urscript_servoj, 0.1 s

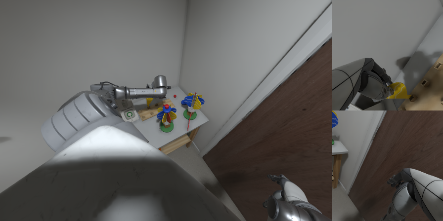R joints -11 13 -15 143 0 -94 18, 410 -264 1020, 0 0 -100, 100 0 0, 104, tips 9 -10 133, 25 112 135, 7 113 135, -11 113 131. L joints 14 59 -37 95 22 -97 90, 486 591 932, -34 13 -93, -40 -92 2, 0, tips 17 -44 134, 25 -60 135, 7 -59 133, -11 -43 71. Torso joints 915. Base. Head 43 54. Camera 107 52 1604, 43 40 -81, 69 -73 0
servoj([-0.1855, 0.2337, -0.2646, 2.5001, -0.0051, -1.6408, 0.3077]) # right
rq_move(0) # right
set_thumb([0.009, -0.010, 0.133]) # right
set_index([0.025, 0.112, 0.135]) # right
set_middle([0.007, 0.113, 0.135]) # right
set_ring([-0.011, 0.113, 0.131]) # right
servoj([0.2487, 1.0236, -0.6524, 1.6619, 0.3876, -1.6896, 1.5671]) # left
rq_move(255) # left
set_thumb([0.017, -0.044, 0.134]) # left
set_index([0.025, -0.060, 0.135]) # left
set_middle([0.007, -0.059, 0.133]) # left
set_ring([-0.011, -0.043, 0.071]) # left
set_torso([0.915])
set_base([0.000, 0.000, 0.0000])
set_head([0.7567, 0.9393])

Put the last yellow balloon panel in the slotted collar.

servoj([-0.1856, 0.2340, -0.2642, 2.5009, -0.0047, -1.6414, 0.3077]) # right
servoj([0.2308, 1.1161, -0.6548, 1.8134, 0.3994, -1.6660, 1.4918]) # left
set_thumb([0.020, -0.058, 0.129]) # left
set_index([0.023, -0.053, 0.132]) # left
set_middle([0.006, -0.052, 0.130]) # left
set_ring([-0.011, -0.044, 0.070]) # left
set_base([0.000, 0.000, -0.0003])
